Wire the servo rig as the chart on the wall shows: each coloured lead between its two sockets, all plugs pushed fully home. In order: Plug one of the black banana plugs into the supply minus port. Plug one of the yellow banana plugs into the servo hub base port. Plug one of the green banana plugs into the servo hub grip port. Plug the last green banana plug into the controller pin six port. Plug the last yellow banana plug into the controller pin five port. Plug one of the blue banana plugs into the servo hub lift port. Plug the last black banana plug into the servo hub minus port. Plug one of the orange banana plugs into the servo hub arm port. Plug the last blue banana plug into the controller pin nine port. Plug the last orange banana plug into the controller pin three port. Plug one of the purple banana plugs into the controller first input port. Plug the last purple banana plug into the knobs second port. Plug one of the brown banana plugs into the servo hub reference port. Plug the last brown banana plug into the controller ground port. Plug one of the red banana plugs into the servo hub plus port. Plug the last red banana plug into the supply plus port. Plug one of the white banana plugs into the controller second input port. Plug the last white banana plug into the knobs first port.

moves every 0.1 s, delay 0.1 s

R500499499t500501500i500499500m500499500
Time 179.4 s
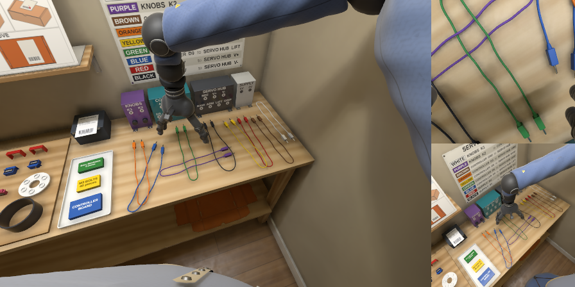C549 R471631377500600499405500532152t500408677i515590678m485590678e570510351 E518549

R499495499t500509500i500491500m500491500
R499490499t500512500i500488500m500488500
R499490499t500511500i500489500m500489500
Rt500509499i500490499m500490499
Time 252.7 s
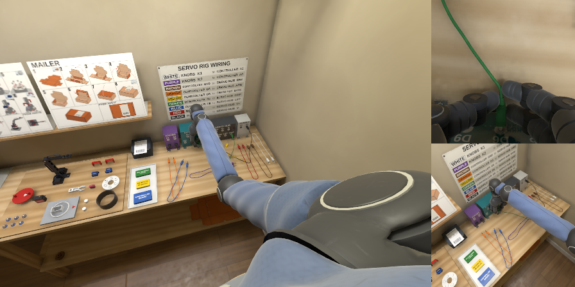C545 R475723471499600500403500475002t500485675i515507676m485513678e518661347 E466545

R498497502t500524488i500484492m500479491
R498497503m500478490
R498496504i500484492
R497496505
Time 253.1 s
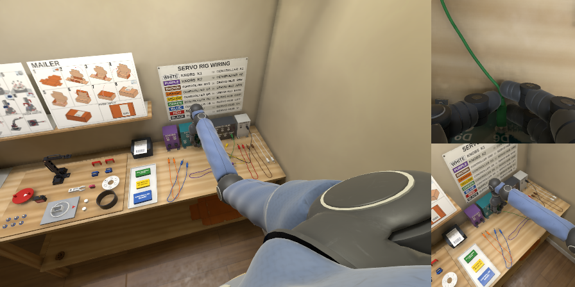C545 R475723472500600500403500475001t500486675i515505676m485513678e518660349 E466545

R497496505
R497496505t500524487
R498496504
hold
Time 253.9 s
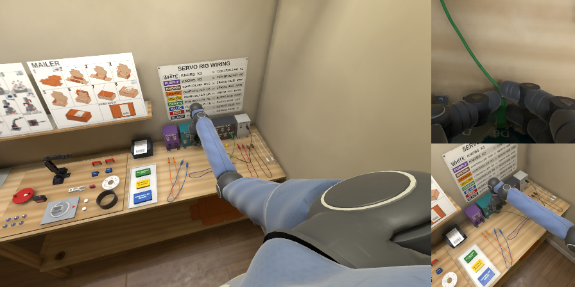C545 R474723473500600500403500475000t500486675i515505676m485513678e517659350 E466545

hold
hold
hold
hold
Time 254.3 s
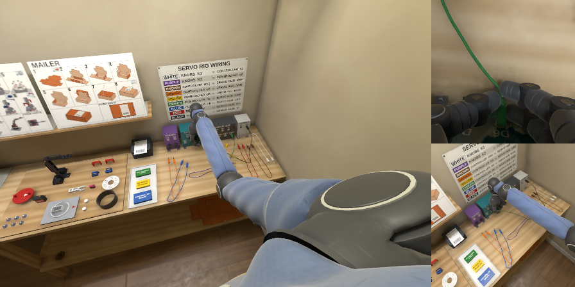C545 R474723473500600500403500476000t500486675i515505676m485513678e517659350 E466545

hold
hold
hold
hold
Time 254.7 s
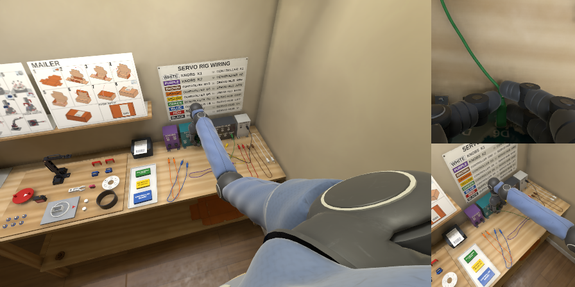C545 R474723473500600500403500475000t500486675i515505676m485513678e517659350 E466545

hold
hold
hold
hold
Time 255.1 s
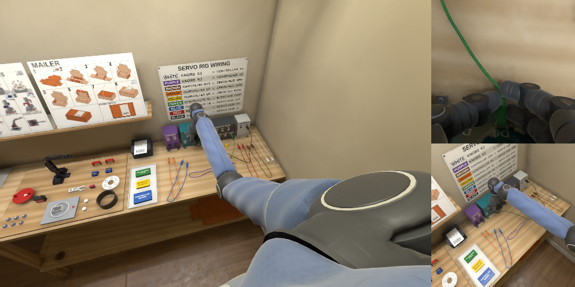C545 R474723473500600500403500475000t500486675i515505676m485513678e517659350 E466545

hold
hold
hold
hold
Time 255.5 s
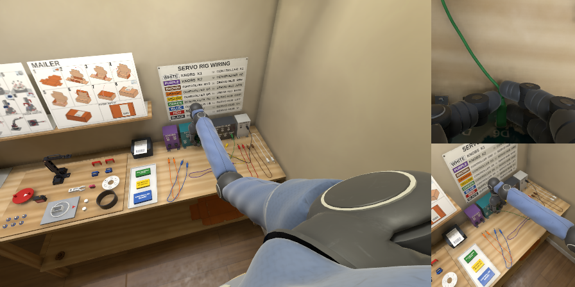C545 R474723473500600500403500475000t500486675i515505676m485513678e517659350 E466545

hold
hold
R499497500
R500497497t500524488
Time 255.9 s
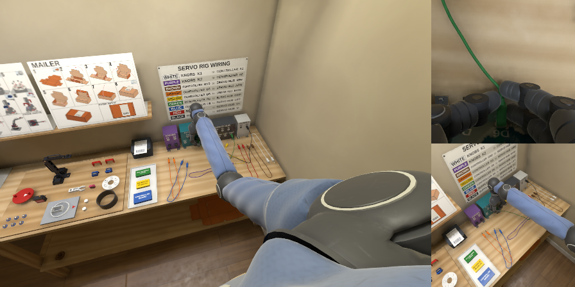C545 R474723473500600500403500475000t500486675i515505676m485513678e517659350 E466545

Rt500517492i500491495m500485493
Rt500503498i500505500m500497498
Rt500494501i500514502m500506500
Rt500493502i500514502m500507500
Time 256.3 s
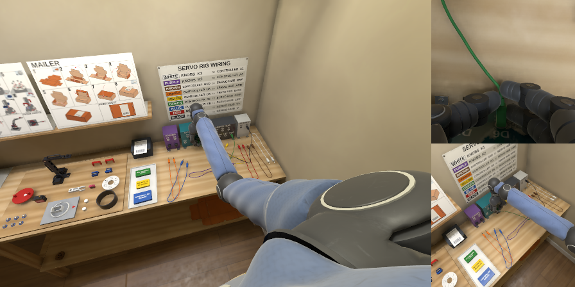C545 R474723473500600500403500475001t500486675i515506676m485513678e518660349 E466545

R500498499t500493502i500513502m500507500
Ri500505501
Rt500499500m500501500
Ri500499500
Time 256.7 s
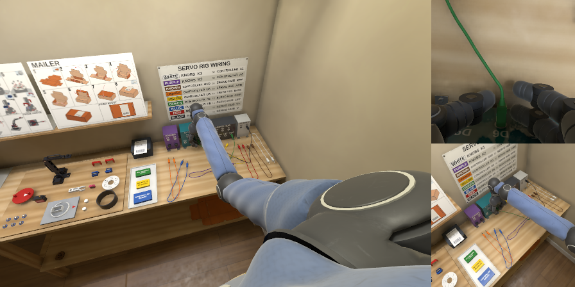C545 R474722473499600500403500475020t500478677i515521678m485520678e518660349 E466545

Ri500499500
hold
R500498498
R500496497
R501487494
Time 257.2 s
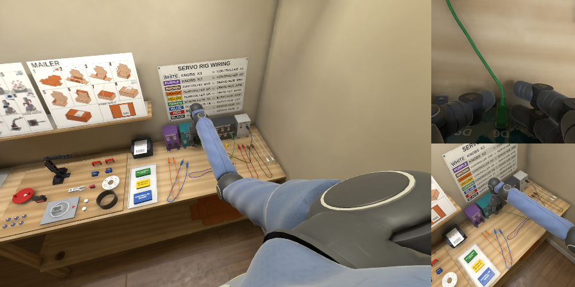C545 R474722473499600500403500475019t500479677i515520678m485520678e518660349 E466545

R504477491500501500500
R515475493501505500500
R527479496501510500500
R535485501501513501500
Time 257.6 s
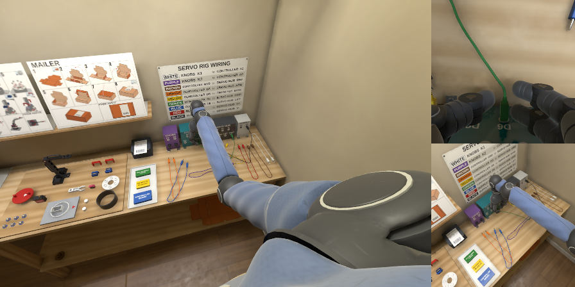C545 R478715470499600501402500478019t500479677i515520678m485520678e520662346 E466545

R538491503502515502500
R539494504502516502500
R538493504502516501500
R539493504503516501500
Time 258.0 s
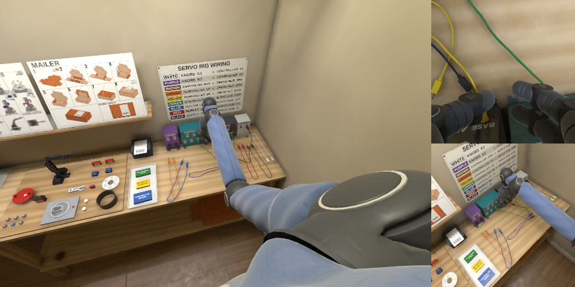C545 R494711472497600504400497500019t500479677i515520678m485520678e526666344 E466545

R539493504503516501500
R539492504502516501500
R536493503502515501500
R528494503502511500500
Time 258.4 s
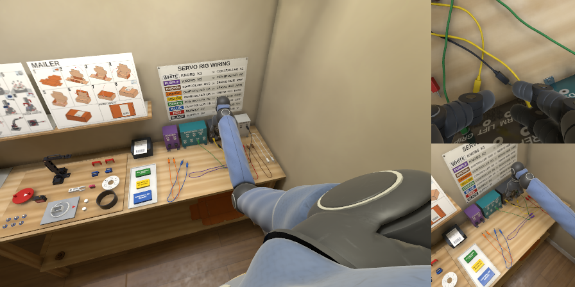C545 R511708475496600509403494525019t500479677i515520678m485520678e533668342 E466545

R519496501502507500500
R510497500501504500500
hold
hold
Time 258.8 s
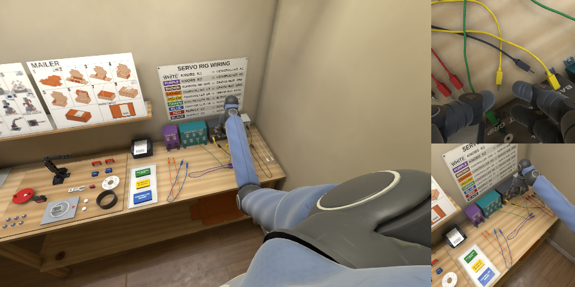C545 R520707476496599512407492537019t500479677i515520678m485520678e537669341 E466545

hold
hold
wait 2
R499497498
hold
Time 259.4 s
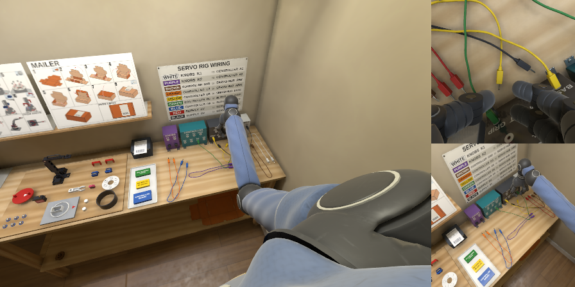C545 R520707476497599512407493537019t500479677i515520678m485520678e537669342 E466545

hold
hold
R500508500497499499500
R500518502494498498500
R500524504493497498500
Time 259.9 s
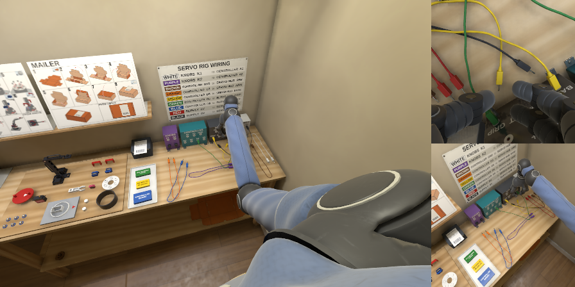C545 R520708476497599510407494536019t500479677i515520678m485520678e537668343 E466545

R500524504493497498500
R500523501
R500520499
R500519498500500500500
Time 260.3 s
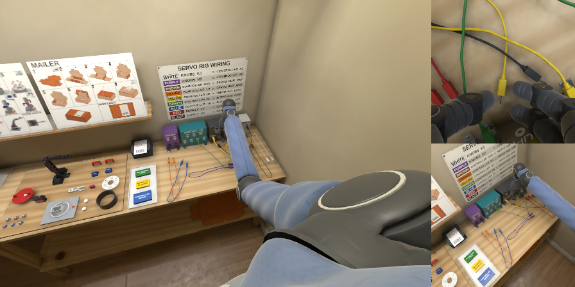C545 R520720477500600500406500533019t500479677i515520678m485520678e537664348 E466545

R500518498
R499515499
R499512498
R500505499
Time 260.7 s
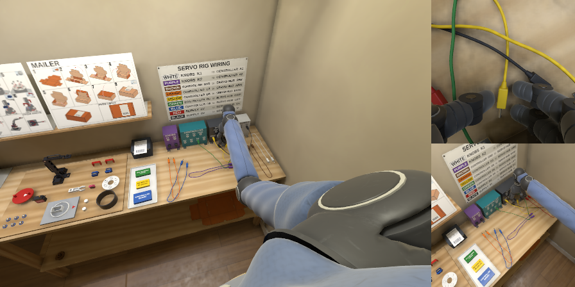C545 R520729477500600499406500533019t500479677i515520678m485520678e536664348 E466545

hold
Rt500504500i500495500m500496500
hold
hold
